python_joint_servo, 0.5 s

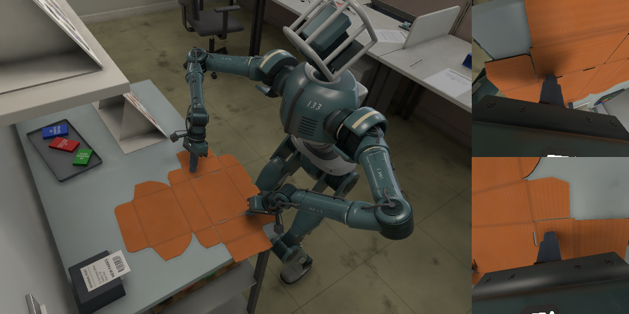R joints 84 54 -100 117 71 -61 69, 441 -169 17, 25 21 -95, 0 -98 -22, 0. L joints 97 56 -122 127 74 -34 139, 378 114 19, 19 -51 -84, 86 -32 39, 0. Torso joints 325. Base. Camera 877 647 983, -44 -57 -70, -82 56 7
right.servo_j([1.467, 0.946, -1.744, 2.046, 1.245, -1.072, 1.207])
right.gripper.move(0.000)
left.servo_j([1.698, 0.976, -2.124, 2.216, 1.295, -0.599, 2.426])
left.gripper.move(0.000)
torso.move(0.325)
base.move(0.000, 0.000, 0.000)

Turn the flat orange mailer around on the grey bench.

right.servo_j([1.453, 0.890, -1.745, 1.982, 1.243, -1.058, 1.206])
left.servo_j([1.668, 1.003, -2.124, 2.256, 1.252, -0.615, 2.451])
torso.move(0.326)
